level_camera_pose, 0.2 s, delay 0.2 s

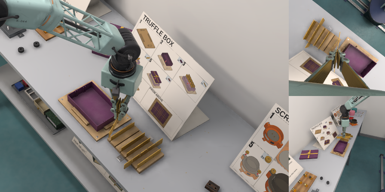R 21 1388 1068, 0 100 -1, -93 0 36, 1. Camera 1491, 6 77 64, 100 -8 0
R505847517500600499407500536001

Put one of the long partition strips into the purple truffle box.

R499847525499600499400499506000
